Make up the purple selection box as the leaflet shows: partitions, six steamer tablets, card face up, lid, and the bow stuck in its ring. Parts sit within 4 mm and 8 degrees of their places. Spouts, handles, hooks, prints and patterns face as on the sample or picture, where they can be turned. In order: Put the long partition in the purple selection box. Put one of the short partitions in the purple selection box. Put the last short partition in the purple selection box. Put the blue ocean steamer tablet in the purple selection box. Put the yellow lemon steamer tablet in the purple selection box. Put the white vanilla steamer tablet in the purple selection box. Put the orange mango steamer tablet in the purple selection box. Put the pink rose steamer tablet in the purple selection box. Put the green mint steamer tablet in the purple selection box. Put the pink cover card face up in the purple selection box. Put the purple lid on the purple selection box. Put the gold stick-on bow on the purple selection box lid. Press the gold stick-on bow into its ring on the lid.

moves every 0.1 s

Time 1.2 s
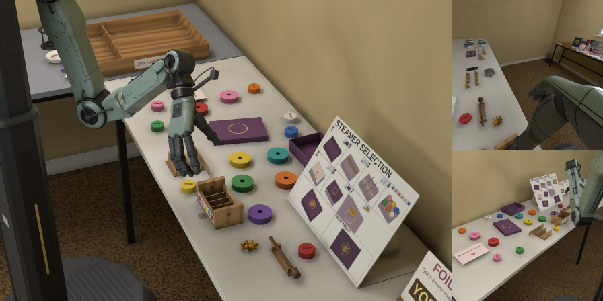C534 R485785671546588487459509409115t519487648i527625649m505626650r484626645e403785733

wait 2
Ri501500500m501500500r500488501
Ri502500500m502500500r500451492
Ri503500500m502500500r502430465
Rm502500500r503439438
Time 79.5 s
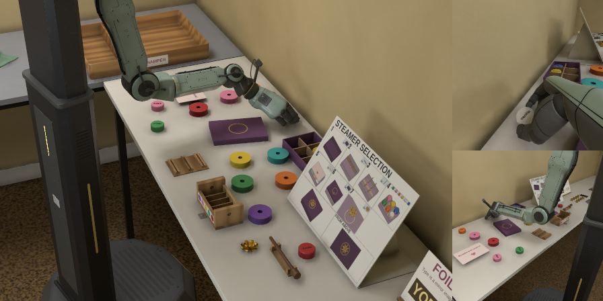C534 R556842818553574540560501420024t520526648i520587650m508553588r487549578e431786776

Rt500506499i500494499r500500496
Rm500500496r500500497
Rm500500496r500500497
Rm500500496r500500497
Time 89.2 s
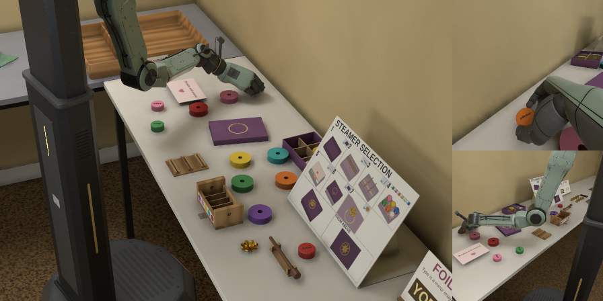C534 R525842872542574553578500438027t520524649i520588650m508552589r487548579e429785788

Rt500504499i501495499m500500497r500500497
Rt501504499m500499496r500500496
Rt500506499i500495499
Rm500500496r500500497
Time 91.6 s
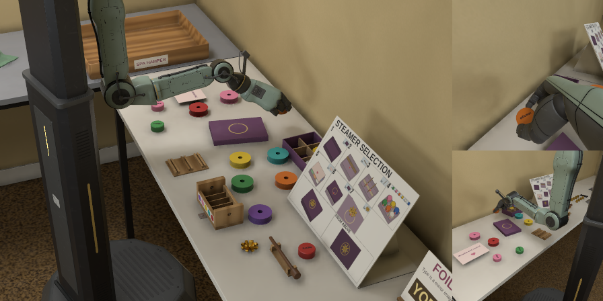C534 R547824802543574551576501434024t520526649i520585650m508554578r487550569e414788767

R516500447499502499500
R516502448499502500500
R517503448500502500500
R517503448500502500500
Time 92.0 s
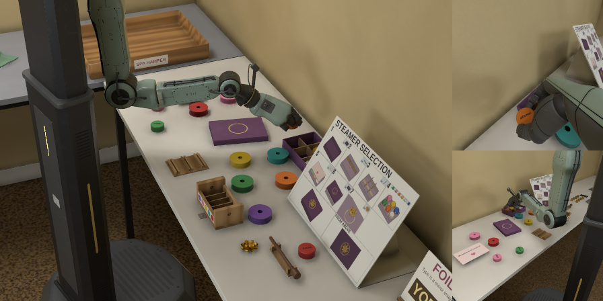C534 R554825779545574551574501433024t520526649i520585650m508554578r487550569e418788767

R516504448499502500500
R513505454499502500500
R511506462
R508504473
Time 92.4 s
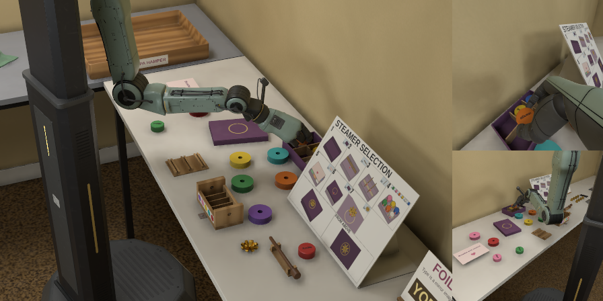C534 R560827759545574550573501432024t520526649i520585650m508554578r487550569e425787765

R505503483
R502502493499501500500
R500501498
hold
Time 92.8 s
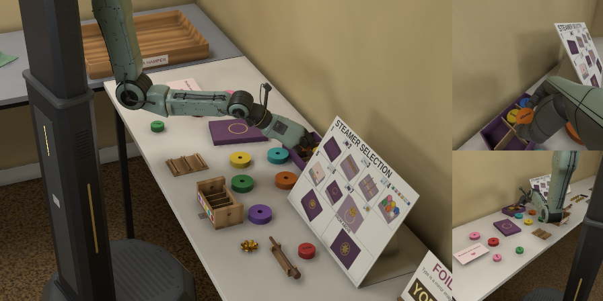C534 R562828754546574549573500431024t520526649i520585650m508554578r487550569e427787764

hold
R500504500500501500500
R500508501
R500511501
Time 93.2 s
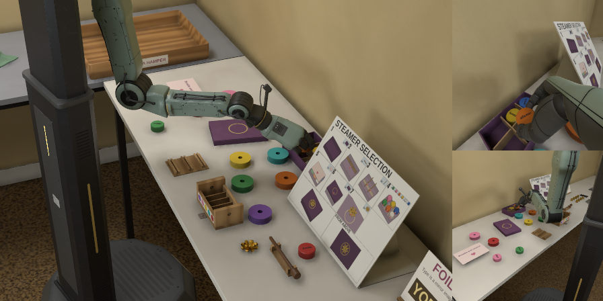C534 R562830754546574548572500431024t520526649i520585650m508554578r487550569e427787764

R500511500
R500510500
R500509500t500504499i501496499
R500505500t500501500i500499500
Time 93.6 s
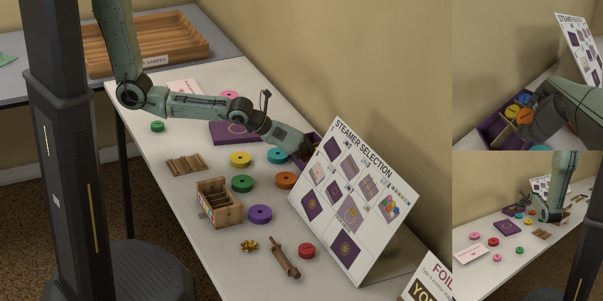C534 R562834754546574548572500431024t520526649i520585650m508554578r487550569e428787764

Rt500499500i500501500
hold
Rt500499500i500501500
Rt500499500i500501500
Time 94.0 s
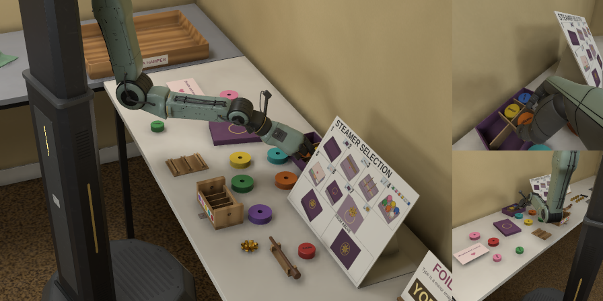C534 R562835754546574548572500431026t520525649i520586650m508554578r487550569e428787764

Rt500496500i500504500m500499505r500499505
Rm500500507r500499507
Rm500500507r500499507
Rt500499500m499499506r500499506
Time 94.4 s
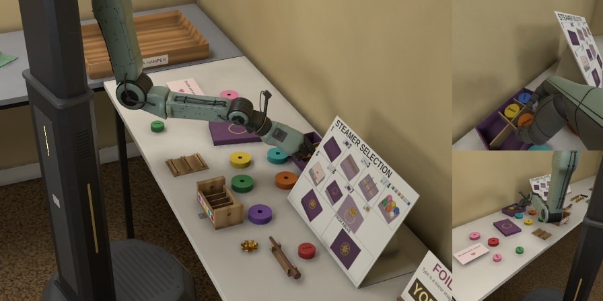C534 R562835754546574548572500431031t519522649i520590650m508553584r487549576e428787764

Rm499499505
hold
hold
R500494500
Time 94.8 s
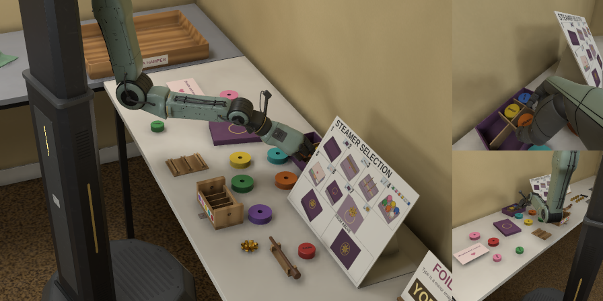C534 R562835754546574548572500431031t519521649i520591650m507552589r487548579e428787764

R500486501t500498500i499502500
R498477505500501500500t500495500i499505500r500500501
R496471512500503500500
R492478528499505500500i500503500
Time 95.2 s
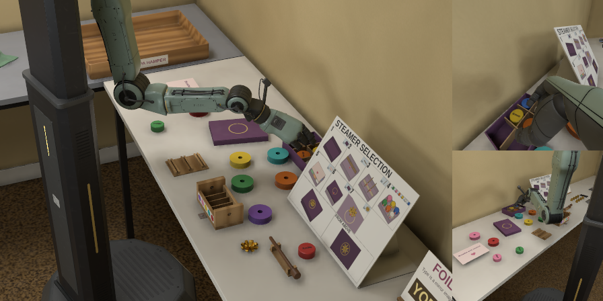C534 R561824758548574547570500428038t519517649i519595650m507552589r487548580e425787765

R487488543499507500500
R481494549500508500500
R477495548500508500500
R474496545500507500500
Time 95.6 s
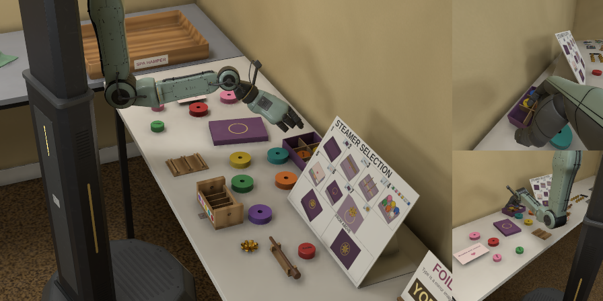C534 R552821778553575539560499420038t519517649i519596650m507552589r487548580e416788767

R471497543501506500500
R469498541501506501500
R467499541501505501500
R466500541500503500500
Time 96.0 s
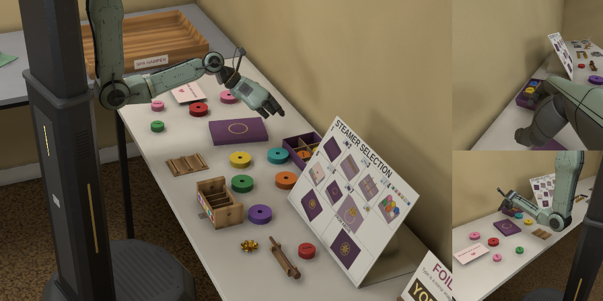C534 R538820796557575534552499415038t519517649i519596650m507552589r487548580e409788765

R464501541500502500500
R464501540501501501500
R464502540
R464503541501498501500
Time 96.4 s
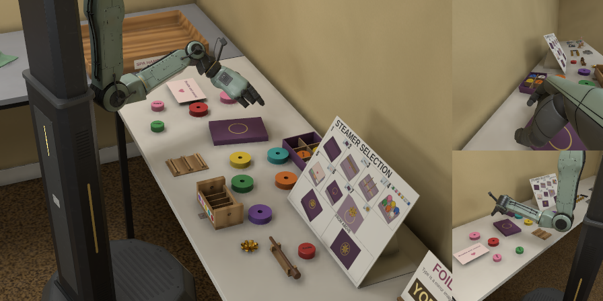C534 R522820814558574533551499414038t519517649i519596650m507552589r487548580e408787761

R464503541501496501500
R463504540500495501500
R462504539500494501500
R462505538501494501500
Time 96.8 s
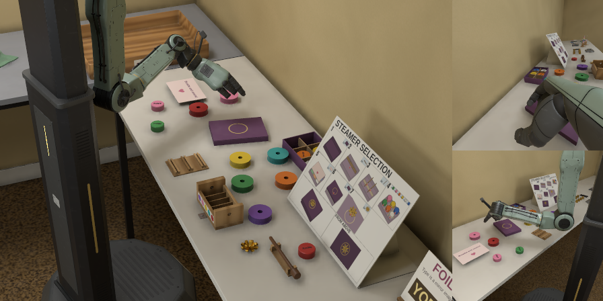C534 R505821831557574537556499417038t519517649i519596650m507552589r487548580e410787759

R461505537501493501500
R459506535500491502500
R458506534500490502500
R457505531501490501500
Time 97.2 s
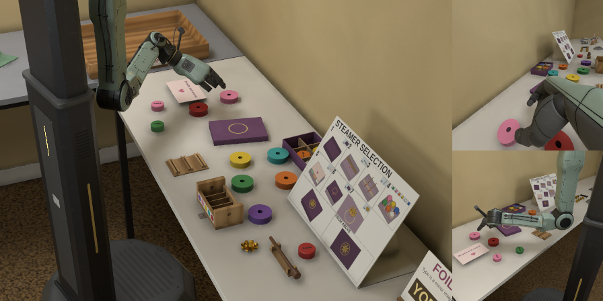C534 R487822846552573544565499424038t519517649i519596650m507552589r487548580e412787759

R455506528501489501500
R452507524500488501500
R451506520500487501500
R449506513500486502500
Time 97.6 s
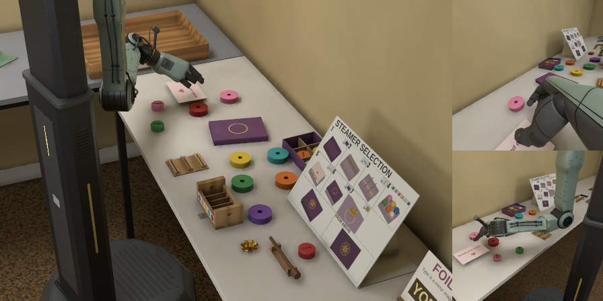C534 R466824856544573553577499436038t519517649i519596650m507552589r487548580e415787758

R448507506500484502500
R449507495499483501500
R452506484499482501500
R460505471499481502500
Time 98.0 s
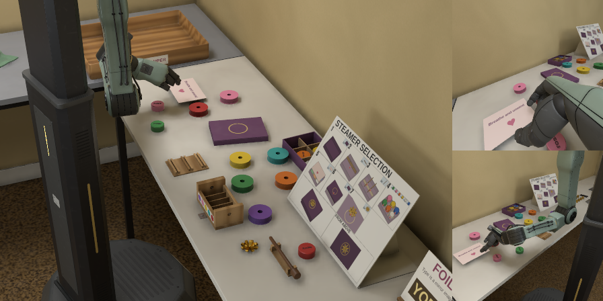C534 R443826852530573562590499457038t519517649i519596650m507552589r487548580e420786747

R468505460499481502500
R480504456499482501500
R491504459499485501500
R497503467499489501500
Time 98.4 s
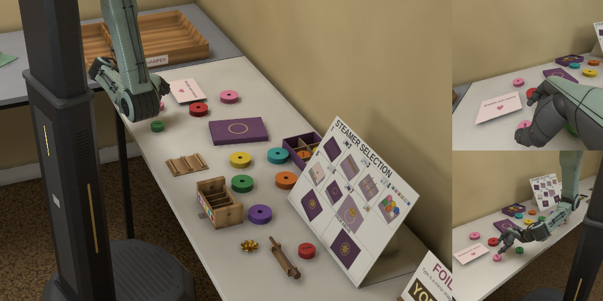C534 R436827835515573566598499479039t519517649i519596650m507552589r487548580e437777728

R499503478499492501500
R500502488
hold
hold
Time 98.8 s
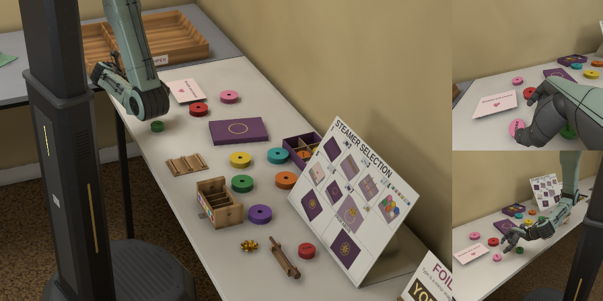C534 R436827830511574567599500484039t519517649i519596650m507552589r487548580e444773722

R499501501
R500504504499499500500
R501509509
R502515515499500501500
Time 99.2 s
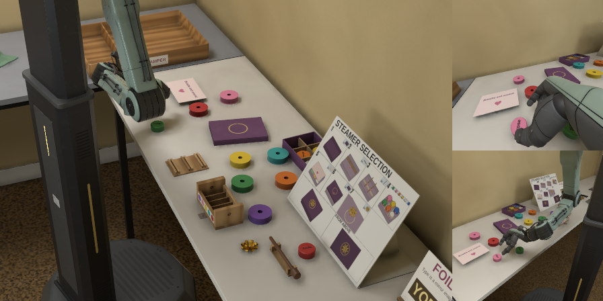C534 R436830833510574566599500485039t519517649i519596650m507552589r487548580e441774723

R502520519
R501523516
R501523509500499500500
R501518503
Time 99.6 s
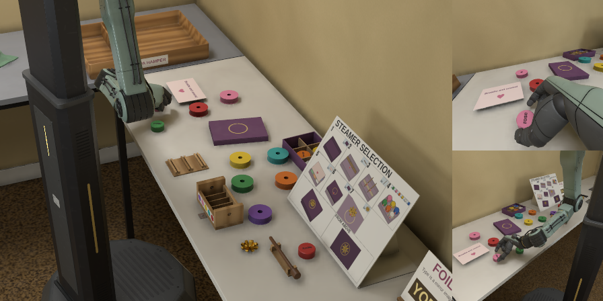C534 R436840839510575566599500485039t519517649i519596650m507552589r487548580e433777726

R500512501
R500506500
hold
hold
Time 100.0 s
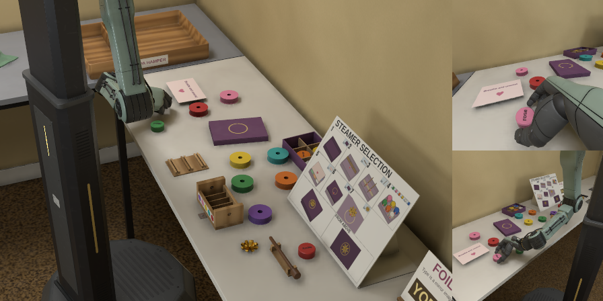C534 R436842839510575566599500485039t519517649i519596650m507552589r487548580e432778727

Rt500503500i500498500
Rt500506500i500495500
Rt500509500i500491500
Rt500511500i500489500
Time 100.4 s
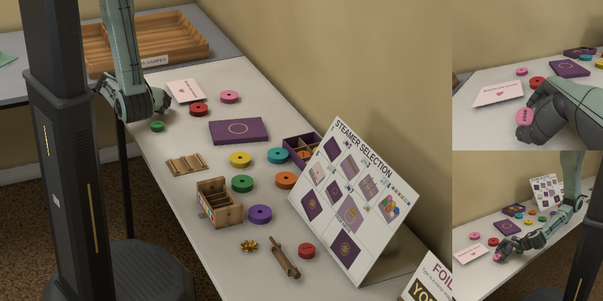C534 R436842839510575566599500485029t519523649i520590650m507552589r487548580e432778727

Rt500502500i500498500r500500499
Rt501505499i501495499m500500497r500500497
Rt501505499i501495499m501500496r500500496
Rt500506499i500494499
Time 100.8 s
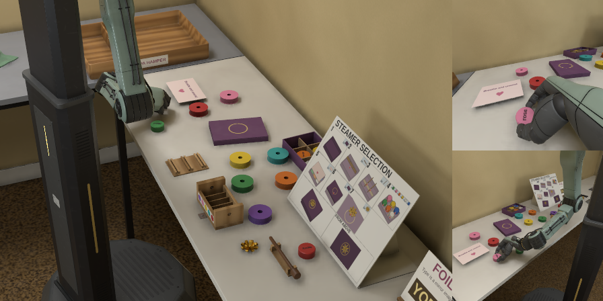C534 R436842839510575566599500485024t520527649i520586650m508552586r487548577e432778727

Rm500500496r500500496
Rm500500496
Rt501506499i501494499m500500496r500500497
R500499500m500500496r500501497
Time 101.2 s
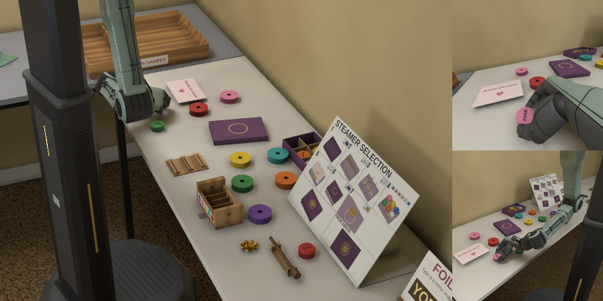C534 R436842839510575566599500485023t519527649i520586649m508552581r487549573e432778727

R500494500
R500487500m500501497r500501497
R501478504499502500500
R502471510499505500500t500505499r499501498
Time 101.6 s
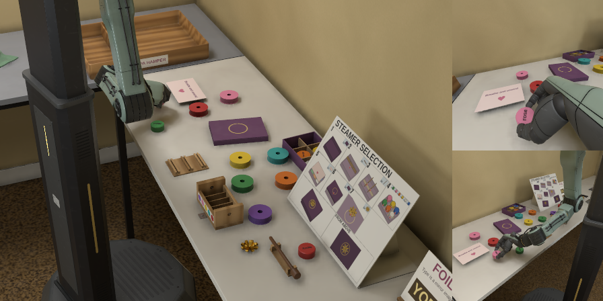C534 R437835840511575565599500483024t520527649i520586649m508553578r487550570e432778726

R505473524499510500500
R509480536498515500500
R518485540497517501500
R528487538497518501500
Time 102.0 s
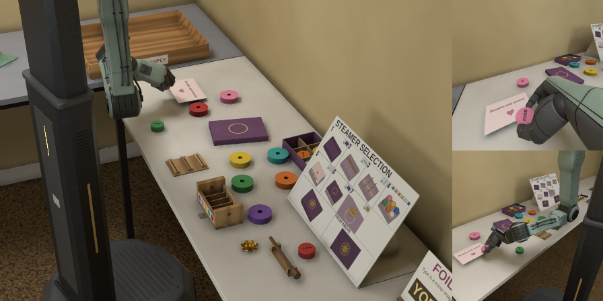C534 R443826854523578559593501462024t519527648i520586649m508553578r486551569e422785742

R540488527497516501500
R549490515496513501500
R553493503496510502500
R553494494497507501500
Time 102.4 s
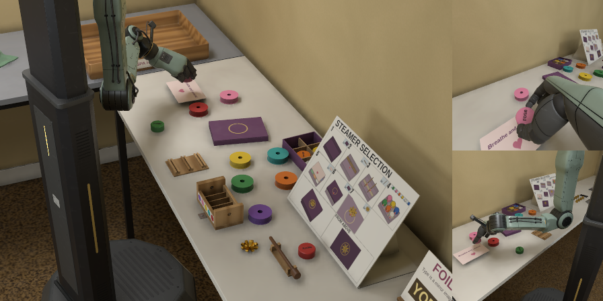C534 R465823859530582549584501447024t519527648i520586649m508553578r486551569e415787759

R553495487498505501500
R551497481498504501500
R549498476498502500500
R548499472498501500500
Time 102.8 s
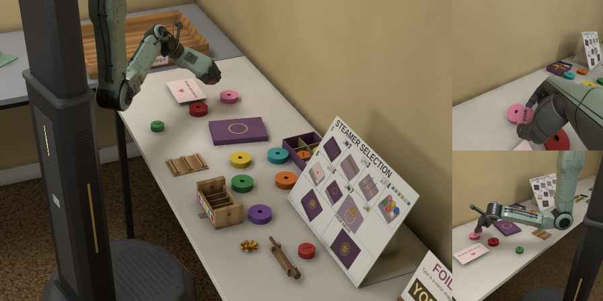C534 R487822851530584546582501443024t519527648i520586649m508553578r486551569e412788760

R545499469498501500500
R544500466498500500500
R541501465
R539501464499499499500
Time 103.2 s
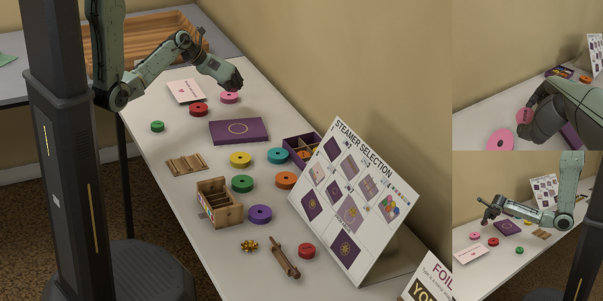C534 R506822837529585544583501444024t519527648i520586649m508553578r486551569e409787759

R537501464499498499500
R536502464499498499500
R536503464500498499500
R536504465501497499500
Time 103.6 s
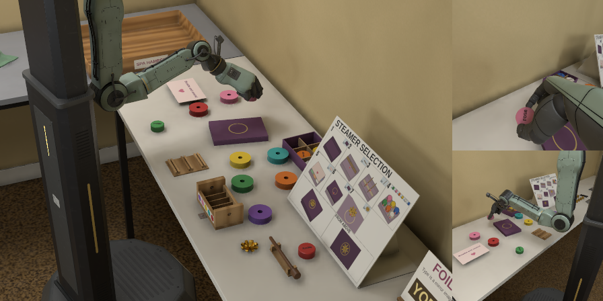C534 R522822821527585545585501448024t519527648i520586649m508553578r486551569e407787762

R537504465501497498500
R538504465501497498500
R540504465502496498500
R541505464503496497500
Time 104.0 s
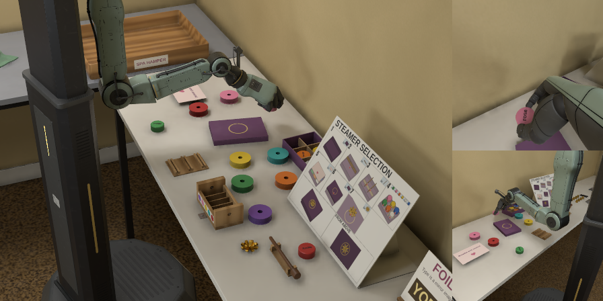C534 R539824807525583550588501453024t519527648i520586649m508553578r486551569e412788767

R541506463503496497500
R540506462503496497500
R539506460504496497500
R537506459504497498500
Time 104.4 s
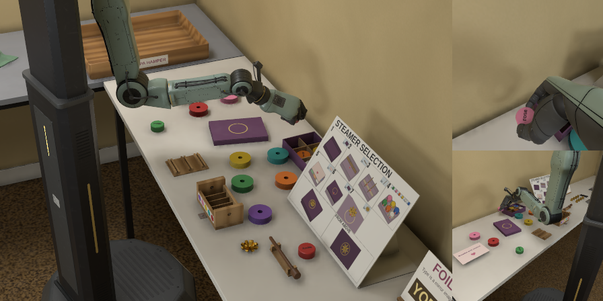C534 R557826790524579556592501460024t519527648i520586649m508553578r486551569e426787768

R533505459504497498500
R527504463504497498500
R521503469503498498500
R514502479
